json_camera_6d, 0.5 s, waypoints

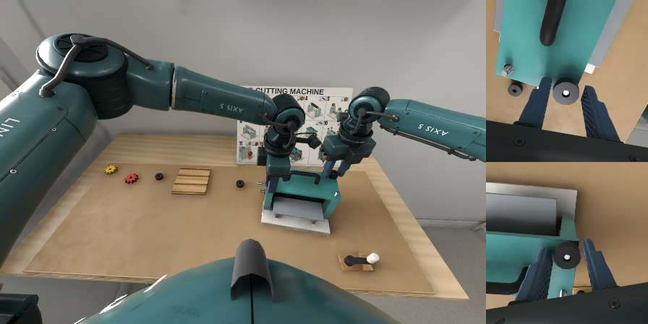R 262 31 524, 0 72 70, 99 -9 10, 36. L 77 56 497, -2 71 71, -6 70 -71, 36. Base. Camera 540, 0 -71 -71
{"right": {"position": [0.262, 0.031, 0.524], "rotation": [-0.136, -0.692, 0.709, 0.991, -0.092, 0.100], "gripper": 0.036}, "left": {"position": [0.077, 0.056, 0.497], "rotation": [0.998, 0.055, -0.032, -0.062, 0.704, -0.707], "gripper": 0.036}, "base": [0.000, 0.000, 0.000]}

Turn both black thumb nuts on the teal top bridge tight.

{"right": {"position": [0.263, 0.031, 0.525], "rotation": [0.711, -0.487, 0.508, 0.703, 0.504, -0.501], "gripper": 0.000}, "left": {"position": [0.078, 0.056, 0.497], "rotation": [0.551, 0.602, -0.578, -0.834, 0.381, -0.399], "gripper": 0.000}, "base": [0.000, 0.000, 0.000]}
